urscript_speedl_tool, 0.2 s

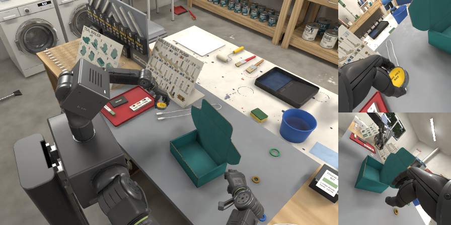R 221 890 535, -2 93 37, -4 -37 93, 34, tips 13 16 104, 17 62 105, 4 62 105, -10 63 102, -23 64 92. L -46 953 1052, -8 98 -16, -89 -14 -44, 50, tips 13 -7 105, 18 -71 105, 3 -69 105, -10 -63 102, -23 -65 92. Base. Camera 1089, 0 69 72, 100 0 0

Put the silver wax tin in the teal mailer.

speedl(in_tool([-0.001, -0.002, 0.000, 0.00, 0.00, 0.00]), a=5) # right
rq_move(149) # right
set_thumb([0.000, 0.000, 0.000]) # right
set_index([0.000, 0.000, 0.000]) # right
set_middle([0.000, 0.000, 0.000]) # right
set_ring([0.000, 0.000, 0.000]) # right
set_little([0.000, 0.000, 0.000]) # right
speedl(in_tool([0.237, -0.040, 0.022, -0.07, -0.06, 0.41]), a=5) # left
rq_move(142) # left
set_thumb([0.000, 0.000, 0.000]) # left
set_index([0.000, 0.000, 0.000]) # left
set_middle([0.000, 0.000, 0.000]) # left
set_ring([0.000, 0.000, 0.000]) # left
set_little([0.000, 0.000, 0.000]) # left
set_base([0.000, 0.000, 0.00])
